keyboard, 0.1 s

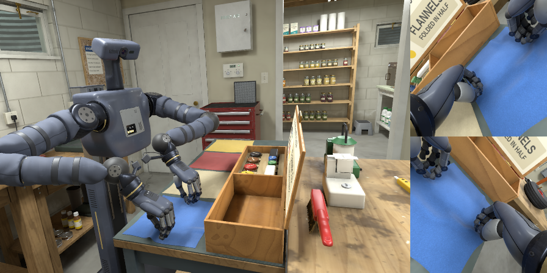R -155 438 653, -1 100 0, 100 1 -9, 0, tips 17 48 120, 21 59 124, 4 50 124, -12 55 122, -28 56 109. L -96 436 825, -1 100 0, -83 0 55, 0, tips 16 -49 121, 21 -59 124, 4 -69 124, -13 -58 122, -28 -58 110. Base. Camera 432, -2 25 97, 100 7 0

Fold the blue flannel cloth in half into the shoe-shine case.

R> z2 thumb 0 2 0 middle 0 -2 0 ring 0 -1 0 little 0 -2 0 L> x1 thumb 0 -1 -1 index 0 1 0
